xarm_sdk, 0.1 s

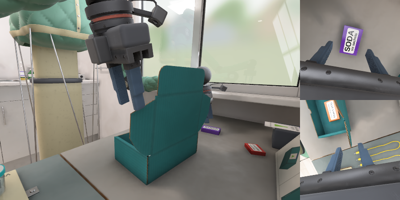R 767 -59 957, -5 29 -96, 100 0 -5, 39. L 690 457 804, 23 6 -97, 24 -97 0, 82. Base. Camera 988 -217 1004, -72 68 -17, 68 73 2
right.set_servo_cartesian([766.9, -58.8, 957.2, -176.8, -16.7, 89.0])
right.set_gripper_position(301)
left.set_servo_cartesian([689.9, 457.3, 804.4, 179.9, -13.9, 13.9])
left.set_gripper_position(631)
base.move(0.0, 0.0, 0.0)

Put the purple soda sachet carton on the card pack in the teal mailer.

right.set_servo_cartesian([766.9, -58.9, 957.2, -176.8, -16.8, 89.0])
left.set_servo_cartesian([691.1, 457.4, 800.0, 179.9, -13.9, 13.9])
base.move(0.1, -0.1, 0.0)
